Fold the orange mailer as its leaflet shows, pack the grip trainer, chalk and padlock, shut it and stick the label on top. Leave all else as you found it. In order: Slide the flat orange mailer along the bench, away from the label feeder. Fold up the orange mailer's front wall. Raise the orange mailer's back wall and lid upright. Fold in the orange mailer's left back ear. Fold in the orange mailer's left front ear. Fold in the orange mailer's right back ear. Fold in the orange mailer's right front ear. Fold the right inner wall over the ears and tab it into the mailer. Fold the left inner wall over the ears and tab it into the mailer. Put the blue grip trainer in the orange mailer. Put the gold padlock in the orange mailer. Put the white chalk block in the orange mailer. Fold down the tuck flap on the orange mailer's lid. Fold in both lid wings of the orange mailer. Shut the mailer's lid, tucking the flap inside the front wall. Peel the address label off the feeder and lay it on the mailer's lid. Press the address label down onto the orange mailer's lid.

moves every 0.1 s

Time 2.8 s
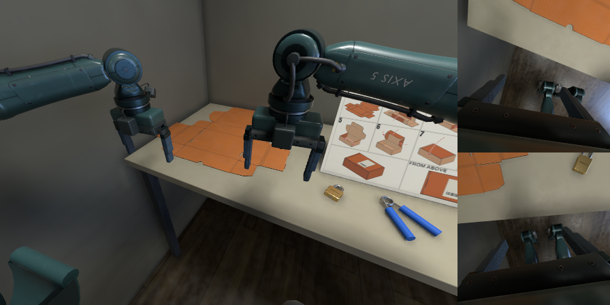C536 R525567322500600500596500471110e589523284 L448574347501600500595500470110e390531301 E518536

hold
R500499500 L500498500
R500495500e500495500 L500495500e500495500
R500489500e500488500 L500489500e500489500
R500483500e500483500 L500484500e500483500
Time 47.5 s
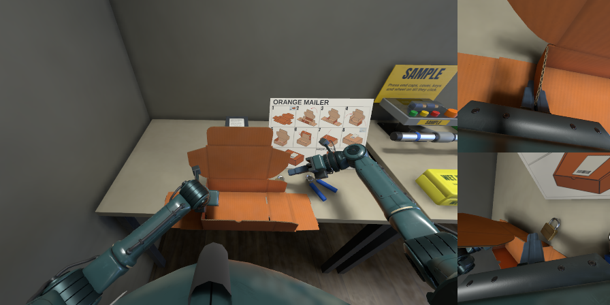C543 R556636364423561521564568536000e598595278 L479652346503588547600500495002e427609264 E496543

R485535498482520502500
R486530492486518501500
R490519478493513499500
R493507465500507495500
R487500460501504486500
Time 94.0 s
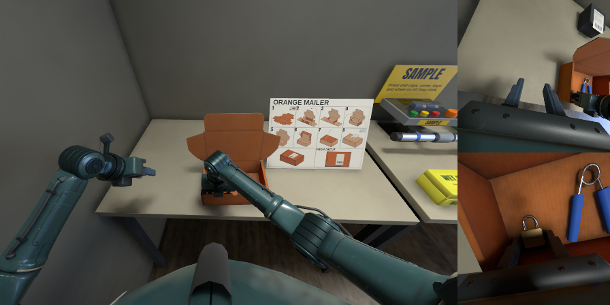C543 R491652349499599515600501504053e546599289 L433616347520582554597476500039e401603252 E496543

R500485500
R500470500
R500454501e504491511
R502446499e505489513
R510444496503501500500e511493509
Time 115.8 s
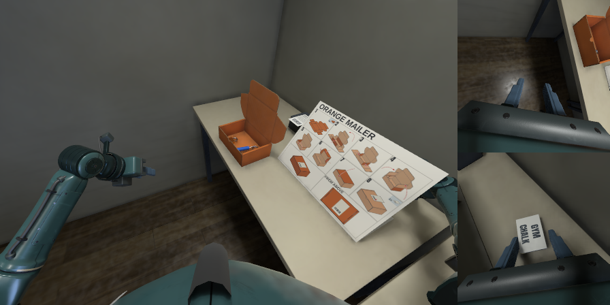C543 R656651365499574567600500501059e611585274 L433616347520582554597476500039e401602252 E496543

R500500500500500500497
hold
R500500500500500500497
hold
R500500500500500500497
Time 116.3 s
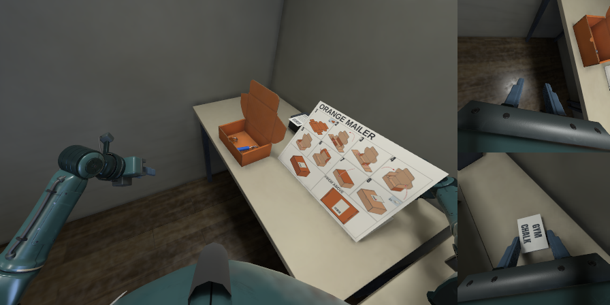C543 R656651365499574567600500501050e611585274 L433616347520582554597476500039e401602252 E496543

hold
R500500500500500500497
hold
hold
R501499500
R501491497
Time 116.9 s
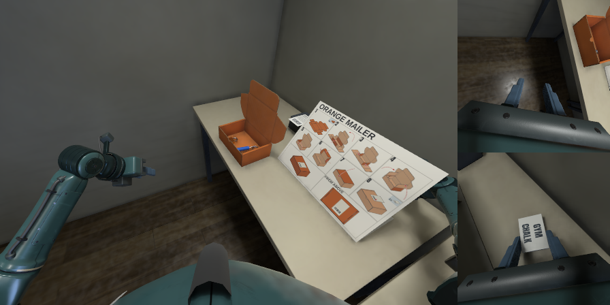C543 R656651365499574567600500501050e611585274 L433616347520582554597476500039e401602252 E496543

R501482492
R500477483
R500477476
R499479475
R499482478
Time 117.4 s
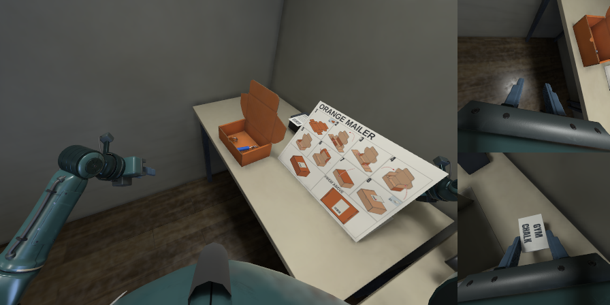C543 R656640355499575567600500501050e619585256 L433616347520582554597476500039e401602252 E496543

R499489488
R500497496
hold
hold
hold
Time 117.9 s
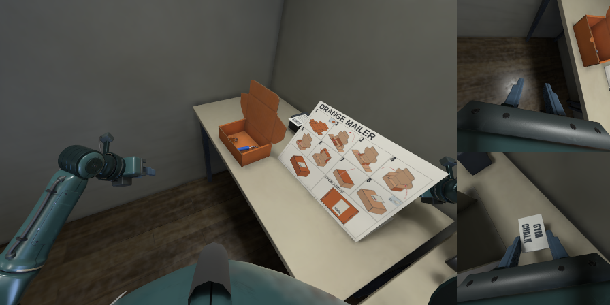C543 R656638353499574567600500501050e621584251 L433616347520582554597476500039e401602252 E496543

R500487503499497499500
R499473508499493499500
R499459512499490498500
R499454513498489498500
R500451514498488498500
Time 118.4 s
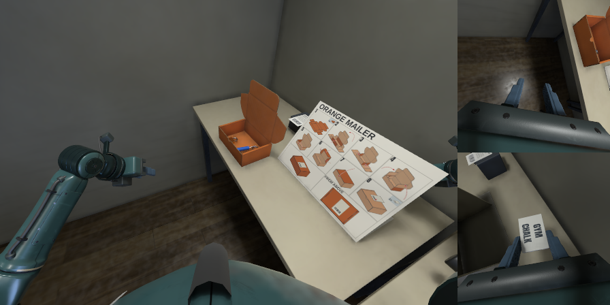C543 R656621358492576564599498516050e624578256 L433616347520582554597476501039e401602252 E496543

R499451514498488499500
R497451513498488499500
R495451513498489498500
R488453514498490498500
R482455514498491498500
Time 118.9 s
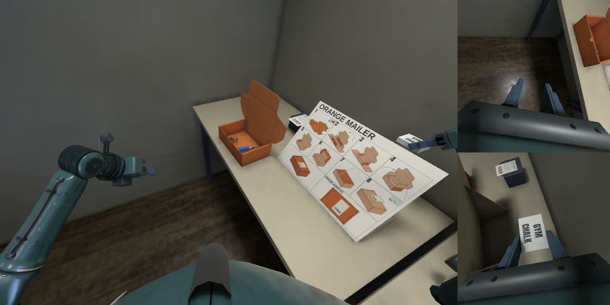C543 R652596365482579558593496535050e625566268 L433616347520582554597476501039e401602252 E496543

R476457513499493499500
R473458513500493499500
R472459513499493499500
R472459513499493499500
R472459513499493500500
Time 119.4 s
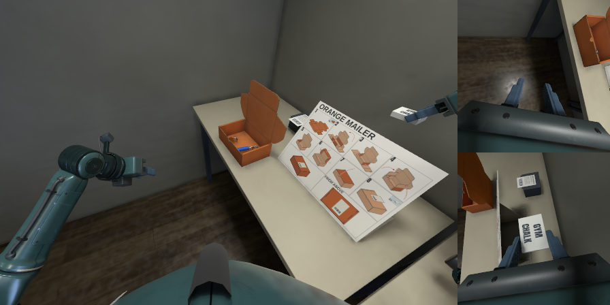C543 R638574372476581554588494547050e623559278 L433616347520582554597476501039e401602252 E496543

R472460512500494500500
R467471507
R461485501500500500500
R457502494500504500500e507515484
R456513489501506501500e510519476
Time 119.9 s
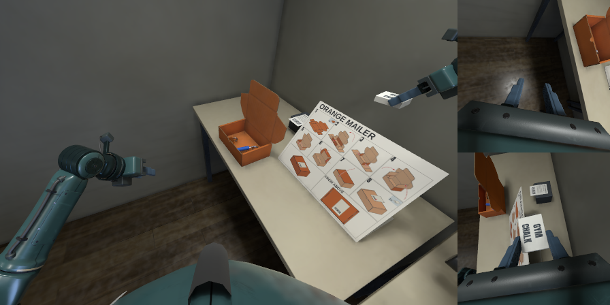C543 R619565372477581554588494547050e621558281 L433616347520582554597476500039e401602252 E496543

R455519485501507502500
R455519485502508502500
R455519486502508501500
R456519486501508501500
R456519486501508502500
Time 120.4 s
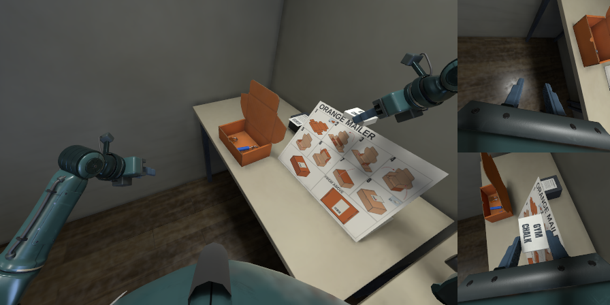C543 R595575365483579559594495534050e624567270 L433616347520582554597476500039e401602252 E496543

R456519486501507502500
R456519486501507502500
R456518486501508502500
R455518486501508501500
R455519486501508501500
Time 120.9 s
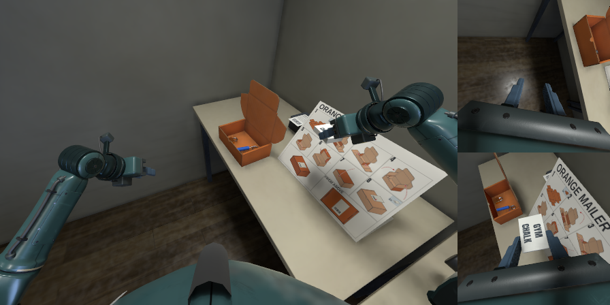C543 R572585357490577563598496520050e620575269 L433616347520582554597476501039e401602252 E496543

R455519486501507501500
R456519486501507502500
R456518486501508502500
R456518485501508501500
R455518485501508501500
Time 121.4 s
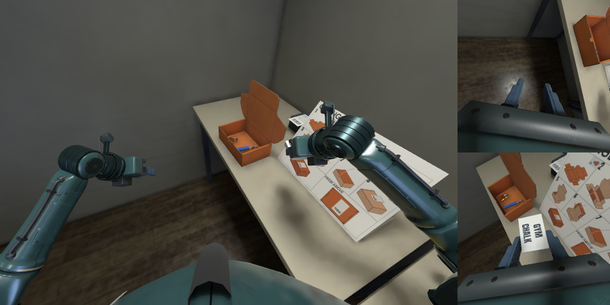C543 R549594349497575566600499506050e608587276 L433616347520582554597476501039e401602252 E496543

R457518486501507501500
R462515488501506501500
R471512491501505501500
R483507495
R494503498500501500500
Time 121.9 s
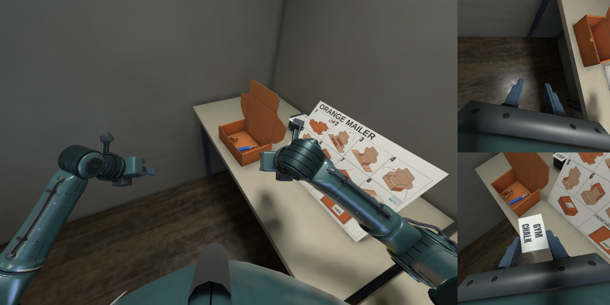C543 R534600344502574567600501497050e593596281 L433616347520582554597476501039e401602252 E496543

hold
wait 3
R501500500
hold
R501500500
hold
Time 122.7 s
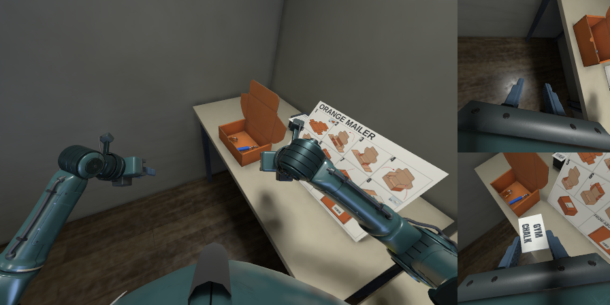C543 R534600344502574567600500497050e593596281 L433616347520582554597476500039e401602252 E496543

hold
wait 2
B501502498
B502504496
B503507493
B504509491
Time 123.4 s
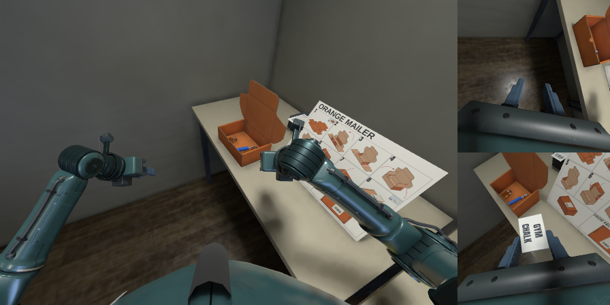C543 R534601344502574567600500497050e593596281 L433616347520582554597476501039e402602252 E496543

B505511489
B507513487
B508515485
B509517483
B509519481
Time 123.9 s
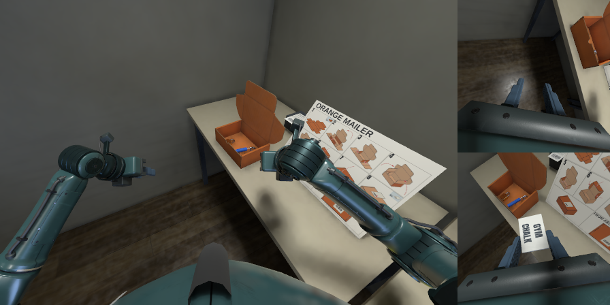C543 R534600344502574567600500497050e594596281 L433616347520582554597476501039e402602251 E496543

B510521478
B511523477
B513525475
B514527473
B515528471
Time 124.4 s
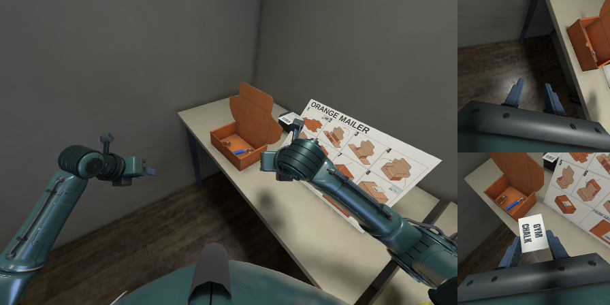C543 R534600344502574567600500497050e594596281 L433616347520582554597476501039e402602251 E496543

B515529470
B516531469
B517533467
B518534465
B518535464
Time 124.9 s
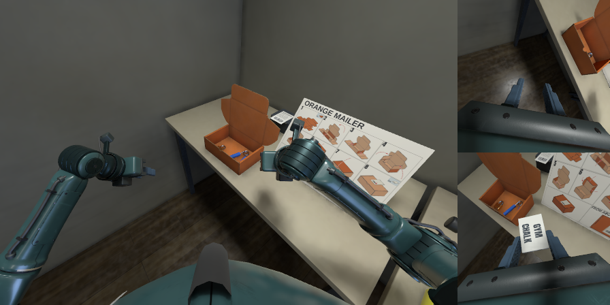C543 R534600344502574567600500497050e594596281 L433616347520582554597476501039e403602250 E496543

B518536463
B519537463
B520539461
B521540460
B521540459
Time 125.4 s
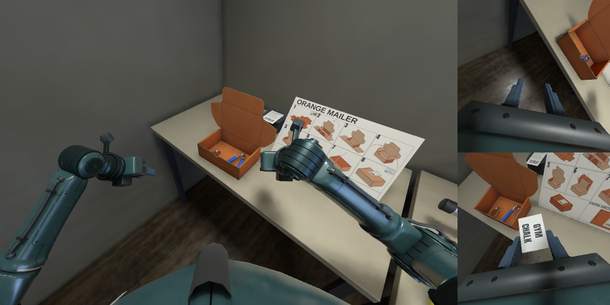C543 R534600344502574567600500497050e594596281 L433616347520582554597476501039e403602250 E496543

B521540459
B521540459
B521540459
B522541458
B522541458
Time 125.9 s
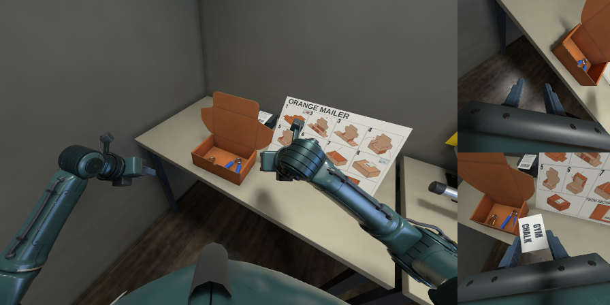C543 R534600344502574567600500497050e594596282 L433616347520582554597476501039e403602250 E496543

B522542458
B521541458
B521541458
B521540459
B521540459
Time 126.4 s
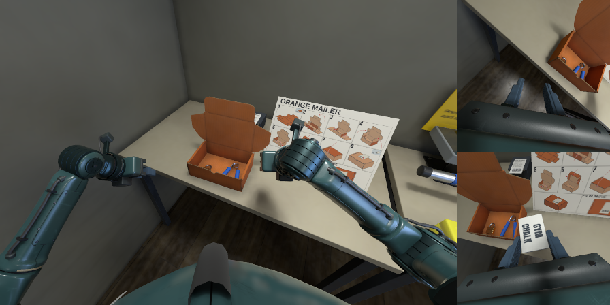C543 R534600344502574567600500497050e594596281 L433616347520582554597476501039e403602250 E496543

B521539460
B520538461
B519537462
B519537463
B519536464
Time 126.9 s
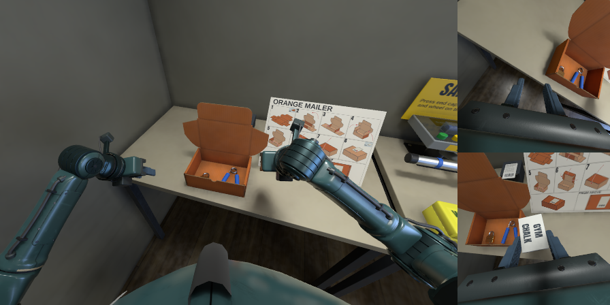C543 R534600344502574567600500497050e594596281 L433616347520582554597476501039e403602250 E496543

B518535465
B517534466
B516532467
B516530469
B515529470
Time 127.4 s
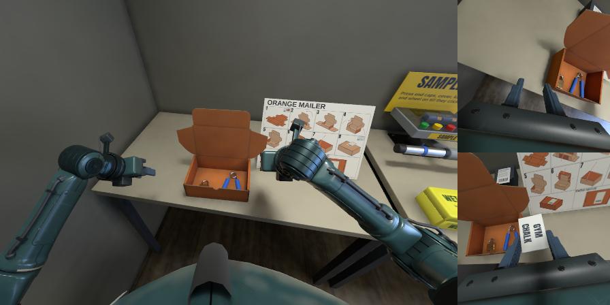C543 R534600344502574567600500497050e594596281 L433616347520582554597476501039e403602251 E496543

B514528472
B513526474
B512524476
B511522477
B510520479
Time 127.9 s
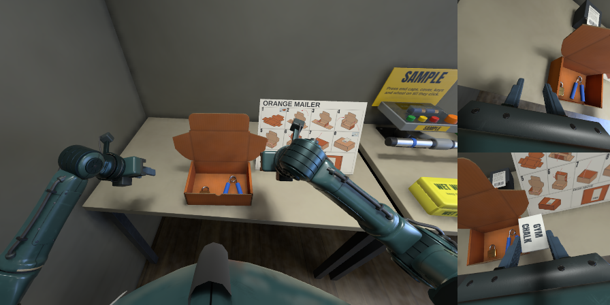C543 R534601344502574567600500497050e594596281 L433616347520582554597476501039e402602251 E496543

B509518482
B508516484
B507514486
B506512488
B505510490
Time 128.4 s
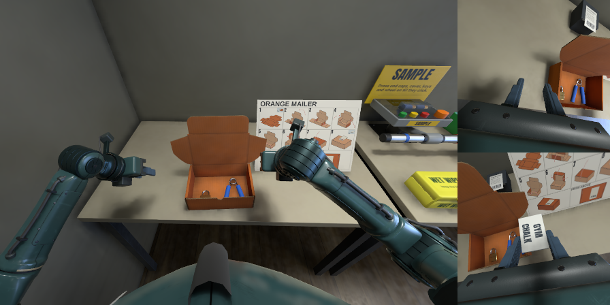C543 R534601344502574567600500497050e593596281 L433616347520582554597476500039e402602252 E496543

B504508492
B503506494
hold
B501501499
hold
